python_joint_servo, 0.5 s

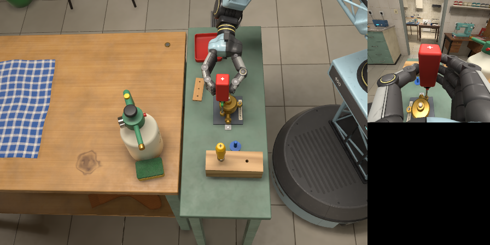R joints 43 36 -3 122 66 88 -70, 550 -145 220, 41 89 -22, 91 -42 1, 36, tips 0 -31 175, 30 28 178, 0 28 178, -30 28 178. Torso joints 469. Camera 786 477 1315, -6 -44 -89, -95 31 -9
arm.servo_j([0.756, 0.623, -0.055, 2.124, 1.159, 1.530, -1.220])
arm.gripper.move(0.036)
arm.move_thumb(0.000, -0.031, 0.175)
arm.move_index(0.030, 0.028, 0.178)
arm.move_middle(0.000, 0.028, 0.178)
arm.move_ring(-0.030, 0.028, 0.178)
torso.move(0.469)

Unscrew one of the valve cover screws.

arm.servo_j([0.753, 0.628, -0.057, 2.123, 1.157, 1.518, -1.222])
arm.gripper.move(0.021)
arm.move_thumb(0.000, -0.005, 0.165)
arm.move_index(0.030, 0.013, 0.174)
arm.move_middle(0.000, 0.013, 0.173)
arm.move_ring(-0.030, 0.013, 0.174)
torso.move(0.468)
